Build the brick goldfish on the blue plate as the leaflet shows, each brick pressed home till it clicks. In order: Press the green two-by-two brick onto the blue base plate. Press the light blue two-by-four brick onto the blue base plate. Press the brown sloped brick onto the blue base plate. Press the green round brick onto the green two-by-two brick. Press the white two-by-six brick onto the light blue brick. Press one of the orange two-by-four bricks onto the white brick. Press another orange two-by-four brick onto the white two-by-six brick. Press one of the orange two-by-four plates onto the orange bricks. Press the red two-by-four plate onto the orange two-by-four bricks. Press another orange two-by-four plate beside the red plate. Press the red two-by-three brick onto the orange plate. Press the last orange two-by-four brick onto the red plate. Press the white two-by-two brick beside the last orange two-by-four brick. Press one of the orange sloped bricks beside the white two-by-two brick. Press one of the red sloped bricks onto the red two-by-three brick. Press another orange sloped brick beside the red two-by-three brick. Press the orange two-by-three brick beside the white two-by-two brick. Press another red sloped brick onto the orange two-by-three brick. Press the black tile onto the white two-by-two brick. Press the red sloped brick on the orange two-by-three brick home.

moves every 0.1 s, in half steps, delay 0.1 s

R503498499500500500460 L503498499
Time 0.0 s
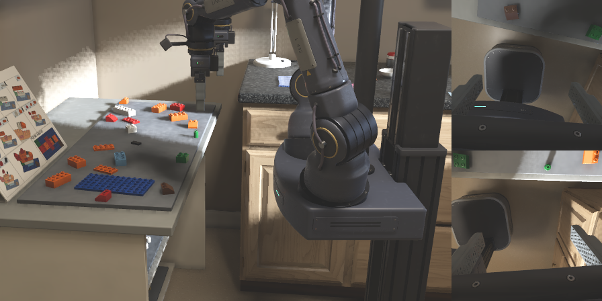C520 R496596689500600500497500600110e567515665 L485599604500600500497500600110e534517547

R499506491500502500460 L504498489
R493520483500502500460 L506498475
R480544464500504500500 L512498445
R466568443502508501460 L518500413
R452584421502512501460 L521498385
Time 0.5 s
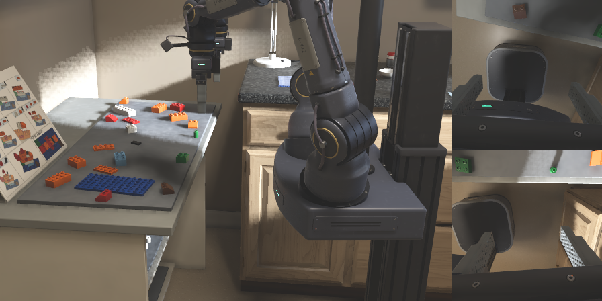C520 R491604683500600500501500600071e562515667 L487599594500600500497500600110e538515540

R442592407500516500473 L524498369
R437594402499516502500 L525498365
R436596399499516502500 L526500361
R439594402499516502500 L527498359
R446590415499514502500 L526498361
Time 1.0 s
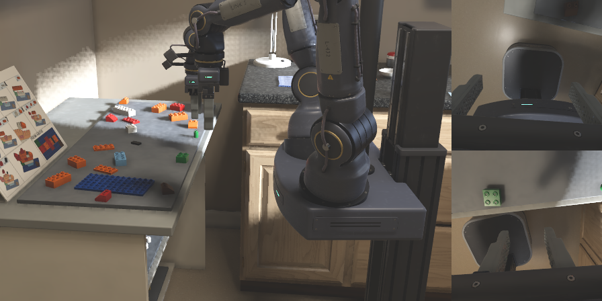C520 R475629658501600500515500599044e535521670 L493599559500600501497499600110e554513517

R461574439499510502500 L528498364
R473554460499508502500 L527500359
R488526479 L526498363
R494510492 L526498361
L527498359
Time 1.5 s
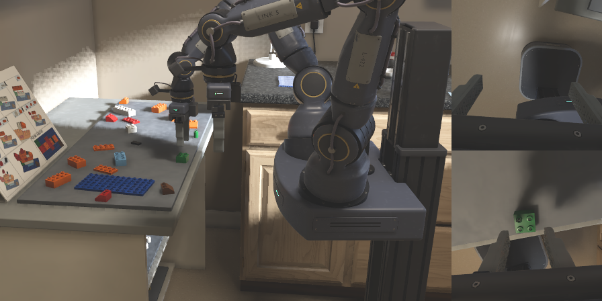C520 R469642648500600500521500598044e520527667 L499599524500600501497499600110e572517505

L525498365
L523498371
R502498501 L522500381
L517504402
L510512436
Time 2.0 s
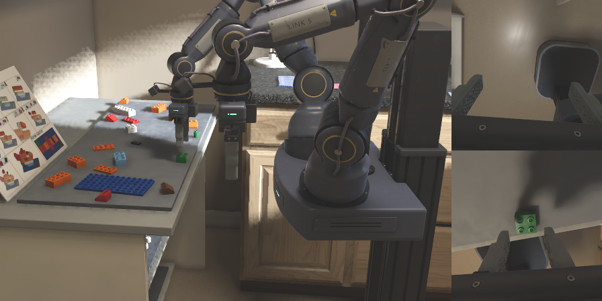C520 R469641648500600500521500598044e521527667 L505599493500600501497499600110e579518505

L505514466
hold
L503500499
hold
L502498501
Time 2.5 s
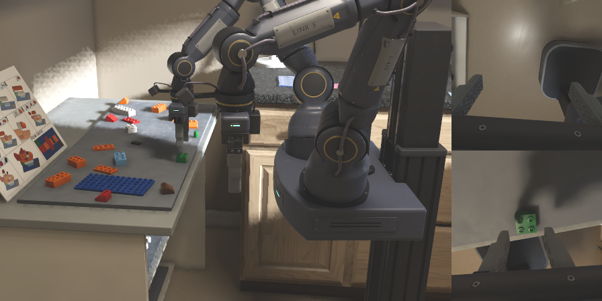C520 R469642648500600500520500598044e521527667 L505601489500600500497500600110e578517506

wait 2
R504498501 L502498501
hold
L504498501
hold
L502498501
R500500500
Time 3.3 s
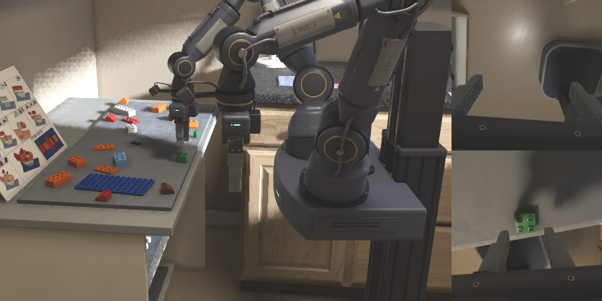C520 R469641648500600500520500598044e521527668 L506601489500600500497500600110e578518506

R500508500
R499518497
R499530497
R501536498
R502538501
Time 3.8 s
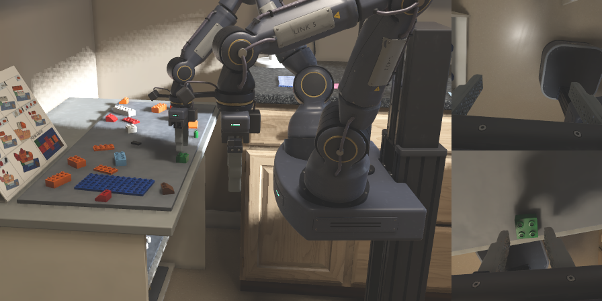C520 R468647648500600500521500598044e517529667 L505601489500600500497500600110e578518506

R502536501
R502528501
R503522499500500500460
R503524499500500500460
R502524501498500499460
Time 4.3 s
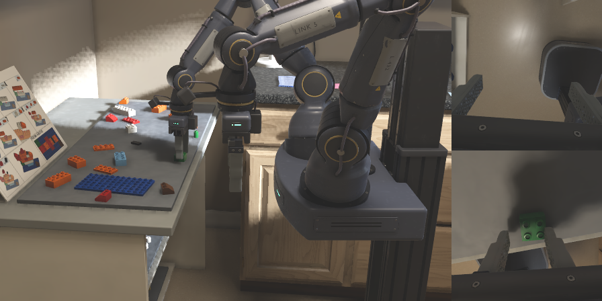C520 R468651648500600502521498598044e513531666 L506601488500600500497500600110e578517506

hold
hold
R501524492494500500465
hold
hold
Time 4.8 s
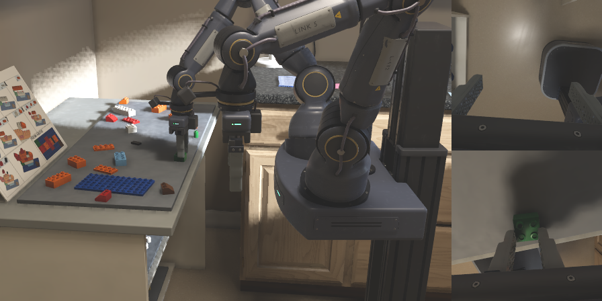C520 R469651650500600504521496598028e513531665 L506601489500600500497500600110e578517506

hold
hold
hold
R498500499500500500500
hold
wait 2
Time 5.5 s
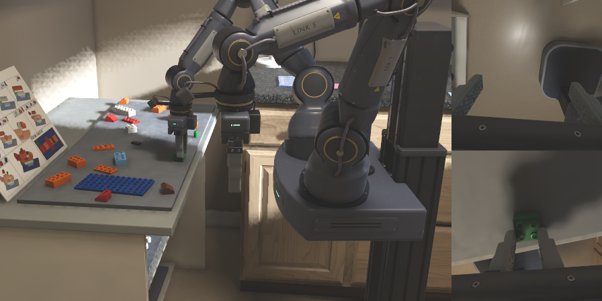C520 R468651650501600505521495598028e513531665 L505601488500600500497500600110e578518506

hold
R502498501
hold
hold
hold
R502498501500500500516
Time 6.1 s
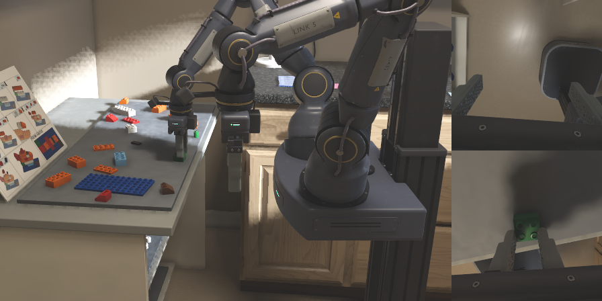C520 R468651650500600504521496598028e514531665 L506601489500600500497500600110e578518506

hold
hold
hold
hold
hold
